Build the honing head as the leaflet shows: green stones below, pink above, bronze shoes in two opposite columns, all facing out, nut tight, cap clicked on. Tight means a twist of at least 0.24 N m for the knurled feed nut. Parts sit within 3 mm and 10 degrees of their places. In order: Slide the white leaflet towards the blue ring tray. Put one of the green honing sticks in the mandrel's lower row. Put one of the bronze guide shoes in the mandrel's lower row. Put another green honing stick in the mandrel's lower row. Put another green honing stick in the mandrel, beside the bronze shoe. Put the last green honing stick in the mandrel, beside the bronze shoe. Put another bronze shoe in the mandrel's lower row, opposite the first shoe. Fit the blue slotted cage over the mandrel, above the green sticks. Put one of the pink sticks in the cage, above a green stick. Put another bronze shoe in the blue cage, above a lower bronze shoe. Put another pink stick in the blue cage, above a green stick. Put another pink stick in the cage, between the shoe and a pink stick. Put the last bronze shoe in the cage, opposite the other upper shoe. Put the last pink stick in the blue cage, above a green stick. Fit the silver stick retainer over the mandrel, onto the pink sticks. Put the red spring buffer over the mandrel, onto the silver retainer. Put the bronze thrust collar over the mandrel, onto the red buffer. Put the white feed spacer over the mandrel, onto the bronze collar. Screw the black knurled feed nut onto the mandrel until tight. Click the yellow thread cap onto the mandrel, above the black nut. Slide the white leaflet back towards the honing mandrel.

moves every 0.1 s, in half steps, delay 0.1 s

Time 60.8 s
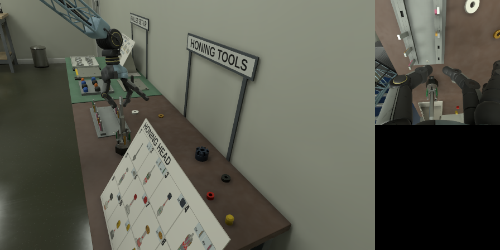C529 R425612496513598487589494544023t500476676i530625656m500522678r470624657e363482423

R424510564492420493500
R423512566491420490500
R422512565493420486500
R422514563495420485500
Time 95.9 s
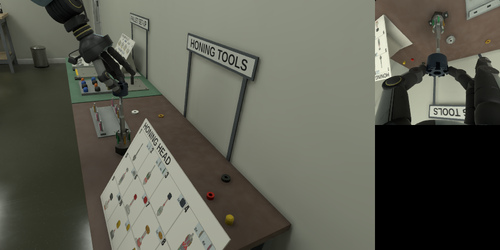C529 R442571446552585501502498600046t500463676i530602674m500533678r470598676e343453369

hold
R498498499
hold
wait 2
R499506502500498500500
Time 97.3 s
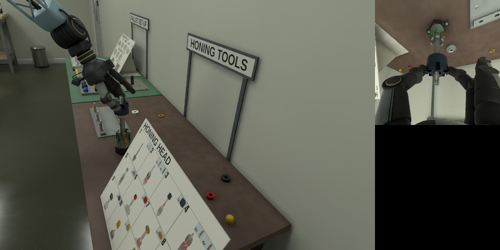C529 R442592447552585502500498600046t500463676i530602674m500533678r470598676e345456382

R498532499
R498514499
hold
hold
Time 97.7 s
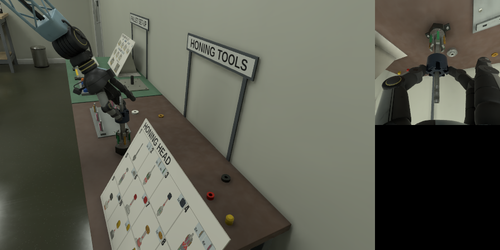C529 R442598447552585502500498600046t500463676i530602674m500533678r470598676e345459389

hold
hold
R497508501500498500500
R497520501500496500500
R500536500500496500500
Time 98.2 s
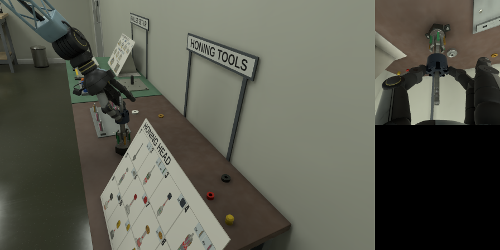C529 R442600447552585502499498600046t500463676i530602674m500533678r470598676e345459389

R498544499502496501500
R497538501502496501500
R498526499500498500500
R498518499
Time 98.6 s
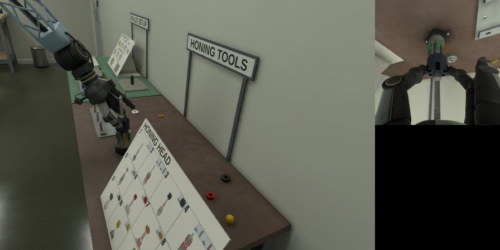C529 R442608447552585504497497600046t500463676i530602674m500533678r470598676e346462396

R497516501
R497512501
R498508499
R498504499
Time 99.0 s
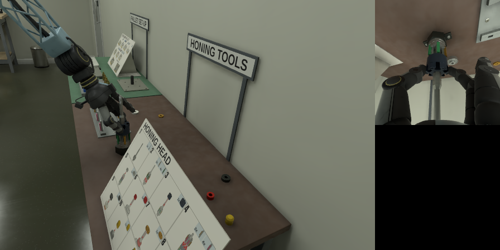C529 R442612447552585504497497600046t500463676i530602674m500533678r470598676e346464401

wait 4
Rt500510498i500503498m500484496
R497498501t500501500i500501500m500499500
Rt500499500m500501500
hold
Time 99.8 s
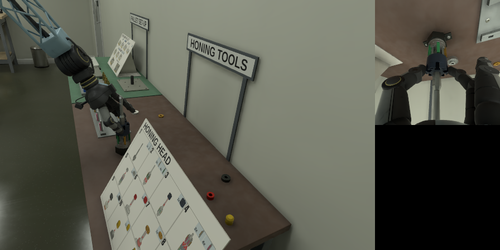C529 R442612447552585504497497600049t500461676i530601674m500533678r470598676e346464401

Rt500500499m500501500
Rm500501500r500502499
Rt500496500i500505497m500506500r500506497
Rt500492500i500513491m500510500r500514491
Rt500491500i500511493m500508500r500519488
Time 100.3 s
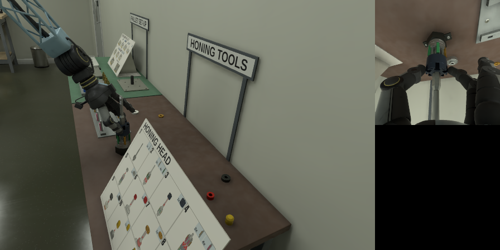C529 R441612447552585504496497600054t500459676i530603673m500536678r470600675e346464401

Rt500495500i500514490r500517488
Rt500499500i500511491m500501500r500513490
Rt500502500i500509492r500508493
Ri500505496
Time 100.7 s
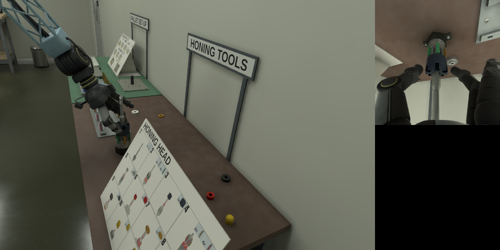C529 R441612447552585504496497600068t500452676i530617663m500543678r470619662e346464401

Ri500505496
Ri500505496
R496494498t500503500m500497500r500501499
R487484499t500506500m500493500
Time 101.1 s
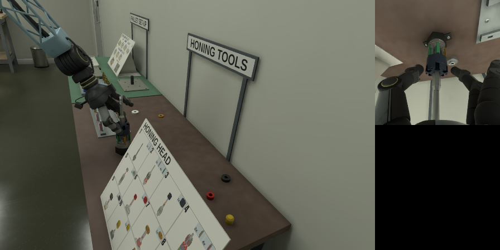C529 R441612447552585504497497600066t500454676i530622660m500543678r470624658e346464401

R471474503500498500500t500509500m500490500
R448470511500494500500t500511500i500501499m500488500
R436478526501488503500t500512500m500488500
R433502548500478504500t500512500m500488500
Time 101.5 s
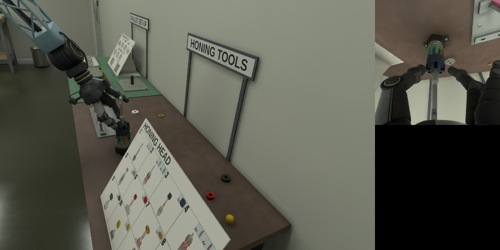C529 R435607448552585505494497600050t500461676i530624657m500534678r470625657e342461395

R433530570500468506500t500511500m500494500
R430546588501462509500t500505500m500495500
R431550589503460510500t500504500
R440548577501464507500t500503499i500498501m500493498r500499501
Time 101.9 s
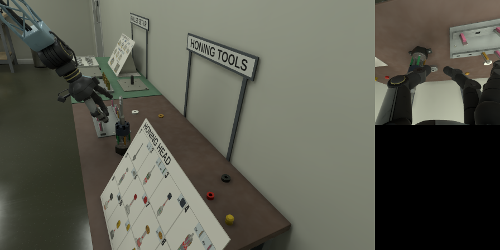C529 R422610460547587514476497597029t500473676i530625657m500524678r470625657e341461396

R455542557502472505500t500501500i500499500m500499500r500500501
R472534536502482505500t500501500i500501500
R489524515
R498512506501496503500m500501500
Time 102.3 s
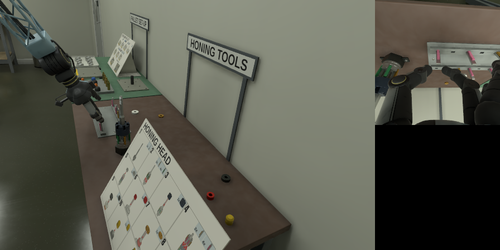C529 R410621475538589525454495589023t500475675i530623657m500521678r470625657e342465404

Rr500501499
hold
hold
hold
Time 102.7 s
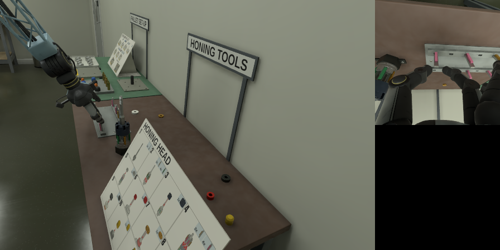C529 R410622476537589526453494588023t500475676i530625657m500522678r470623658e344466405

R503508497500502500500
R504516495t500501500m500498500
R503520497t500504500m500495500
R503518497
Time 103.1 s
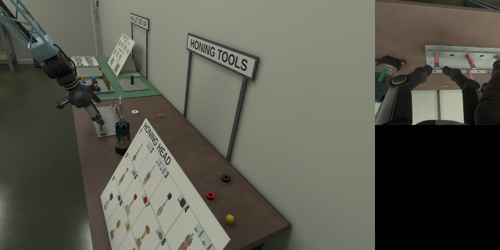C529 R410624476537589526453494588023t500475676i530625657m500522678r470623658e343467407

R503514499t500504500m500495500
R500508500t500504500m500495500
Rt500504500m500495500
Rt500504500m500495500
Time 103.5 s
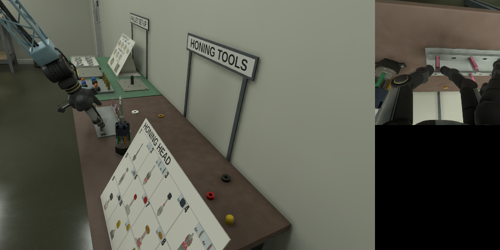C529 R410627475537589526453494588013t500480676i530625657m500516678r470623658e342469411

Rt500499500m500499499
Rt500503499i500498502m500493497r500500499
R500498500t500507497i500494505m500487494r500497503
R500488500t500511495i500493506m500483492r500493506
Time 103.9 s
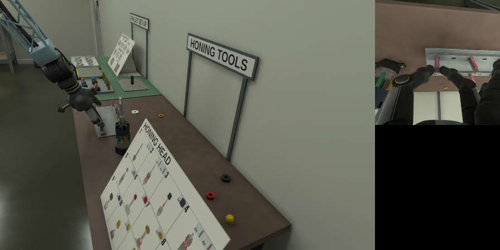C529 R410627475537589526453494588010t500481676i530624657m500514678r470623659e342469411

R500476500i500492506m500484493r500492506
R501464498t500511496i500492506r500491507
R505454493500502500500i500492506r500493505
R518446477500510500500i500492505r500493504
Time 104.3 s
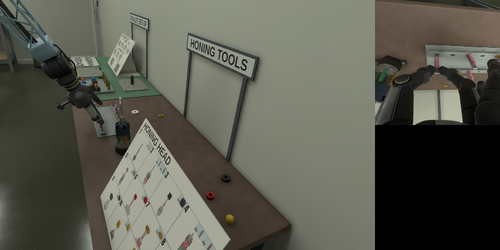C529 R410623475537589526453494588006t500482675i530616664m500512677r470614666e343466406

R532440459499518502500i500492505r500496502
R548434440499528502500i500492505r500495503
R563428426499534502500i500492505r500493504
R564428422497534501500i500492505r500493504
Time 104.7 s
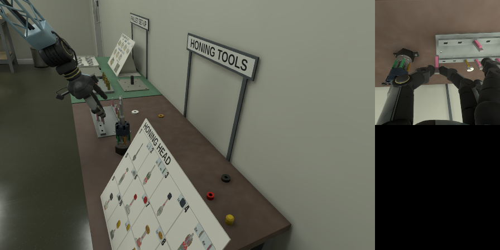C529 R417610467540589521465494594006t500482675i530606670m500512677r470607670e347460391

R563432424497534501500i500492504
R557448435499530502500r500496502
R550464447499524502500
R539488468497516501500i500498501r500497501
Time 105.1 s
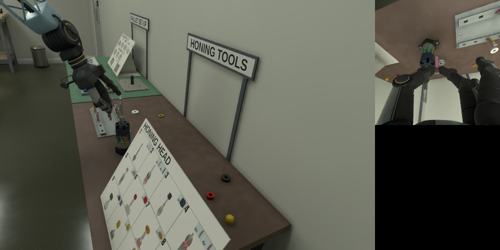C529 R430596451542590511488493599006t500482675i530597675m500512677r470600674e348455377

R526504485498510499500
R511508494498504499500r500498501
Ri500499500r500497501
R500500500
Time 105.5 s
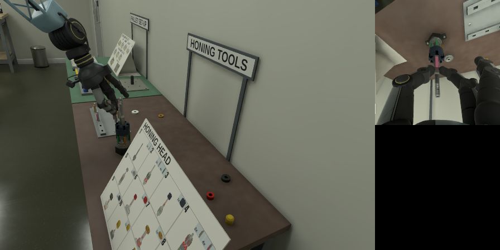C529 R436595446542590507497494600006t500482675i530595676m500512677r470597675e349455377

hold
hold
hold
hold
R501504503
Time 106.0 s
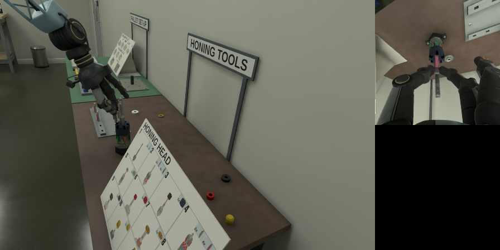C529 R436595446543590506497494600006t500482675i530594676m500512677r470594677e349455377

R502508505
R507512505
R510512502
R506512500
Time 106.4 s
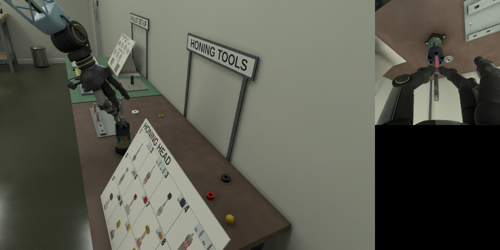C529 R437597447543590506497495600006t500482675i530594676m500512677r470594677e350456379

R500512500
hold
R498502499
hold
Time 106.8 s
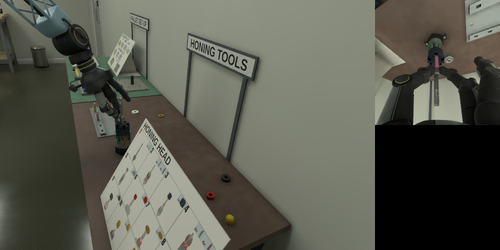C529 R437599447543590506497495600006t500482675i530594676m500512677r470594677e351457381

hold
hold
R500508500
R500516500t500508497m500488495
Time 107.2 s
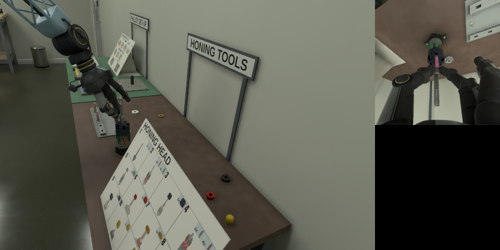C529 R437599447543590506497494600006t500482675i530594676m500512677r470594677e351457381

R500518500t500503499m500496499
R500512500t500499500m500501500
R500506500
Rt500499500m500500499
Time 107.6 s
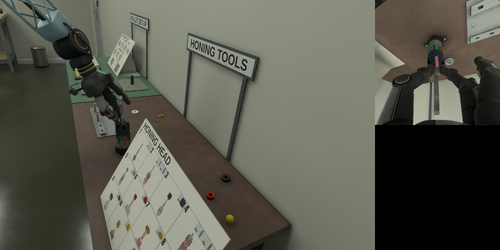C529 R437602447543590506497494600009t500481675i530594676m500514678r470594677e351458384

Rt500499500m500500499
Rt500497500m500502500
Rt500493500i500510495m500508500r500510495
Ri500517491r500519489
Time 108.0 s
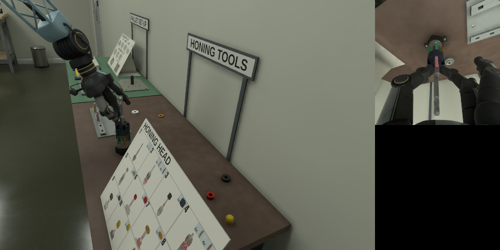C529 R437602447543590506497494600011t500480675i530594676m500515677r470594677e352458384

Rt500496500i500517491r500520489
R498498499t500500501i500516489r500519487
R497486501t500501500i500514489r500512491
R494474504i500511491r500509493
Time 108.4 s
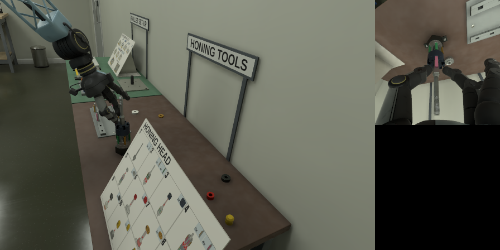C529 R437602447543590506497495600024t500475676i530614665m500522678r470617663e351458384

R485472515500496500500
R476478533498492499500i500504497r500503498
R472500562498488499500
R473522588500482500500
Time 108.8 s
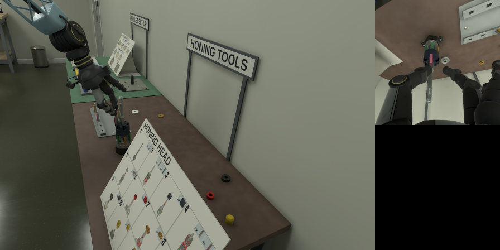C529 R433597452543590508492495600023t500476676i530624657m500522678r470624658e349456381

R475542609501478498500
R475548619501474498500
R474550623503474499500
R478548618503474499500
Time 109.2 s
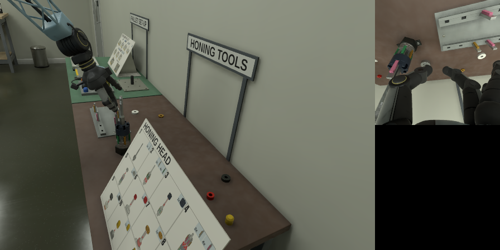C529 R427606476541590514476496597023t500476676i530625657m500522678r470624657e352462395

R478546612503476499500
R479544604504478500500
R483542588504480500500
R486538572503482499500
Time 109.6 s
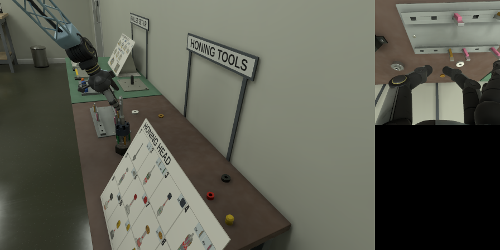C529 R422616500539590522460495591023t500476676i530625657m500522678r470624657e355471412

R491532548503488499500
R495524528503494499500
R500512511
hold
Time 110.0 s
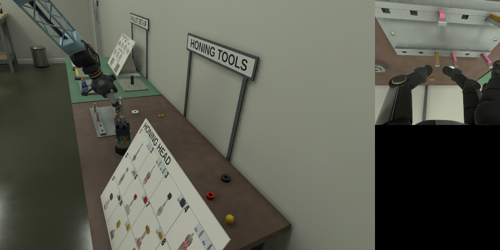C529 R421622509538589525453495588023t500476676i530625657m500522678r470624657e357478420

hold
hold
hold
R500508500502498501500
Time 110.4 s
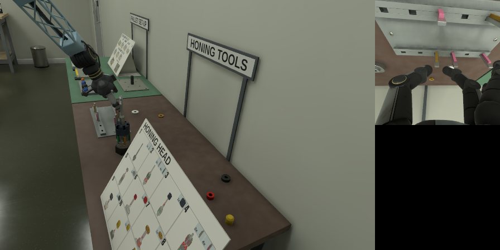C529 R421623510538589526453494588023t500476676i530625657m500522678r470624657e357478421

R501514498t500501500m500499500
R501518498t500504500m500496500
R498518499
R499514497t500504500m500496500
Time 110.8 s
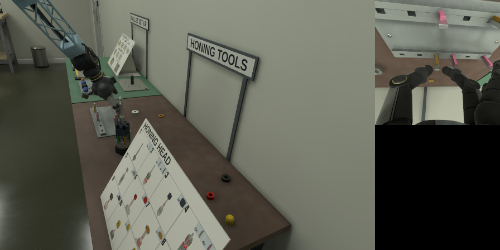C529 R421625509537589527453494588020t500477675i530625657m500520678r470624657e358479422

R501508498t500504500m500496500
Rt500504500m500496500
Rt500504500m500496500
Rt500504500m500496500
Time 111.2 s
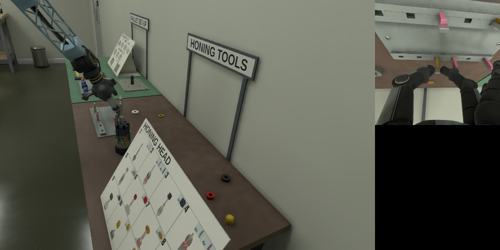C529 R421627509537589527453494588011t500482675i530625657m500516678r470624657e357480423

Rt500499500m500499500
Rt500503498i500497502m500493497r500499501
R500490500t500508496i500493506m500487494r500495504
R500478500t500511496i500493506m500484493r500492507
R501468498500502500500i500492506r500492506
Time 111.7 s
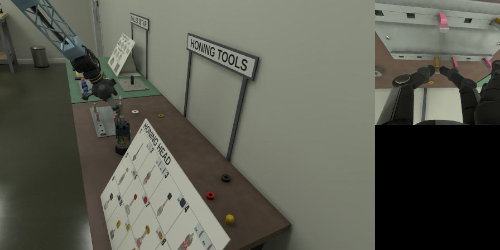C529 R421626509537589527453494588008t500483675i530622659m500514677r470623659e357480422

R503464497499504502500i500492506r500492506
R510464491498516504500i500492506r500492506
R521468480497532507500i500492505r500492505
R534472471497550512500i500492505r500492505
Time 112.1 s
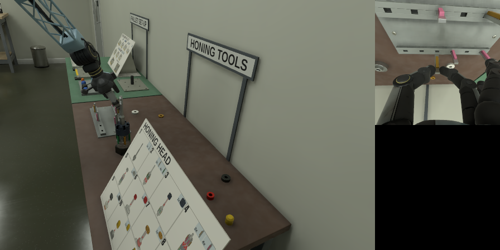C529 R422619508537590524458493590007t500484675i530612666m500514677r470613666e358476418

R544474462497564514500i500492505r500493504
R550474456498572516500i500492505r500492504
R551474454500576517500i500492504r500493504
R555474451502580516500i500494503r500493503
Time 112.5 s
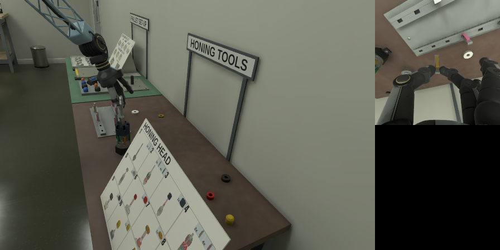C529 R430613500535594506502493600007t500484675i530603672m500514677r470604672e360477418

R553476450505580515500i500496502r500494503
R551478449507580514500i500496502
R551478449508580512500
R547478448508580507500
